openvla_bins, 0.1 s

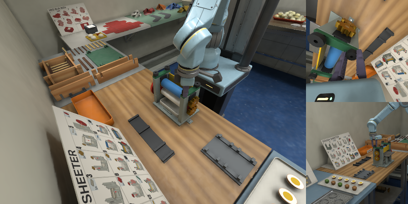R 120 -32 511, 7 71 70, -12 71 -70, 23. Base. Camera 539, -6 -71 -70

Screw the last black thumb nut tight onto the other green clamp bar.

126 128 129 131 158 159 0 128 128 128
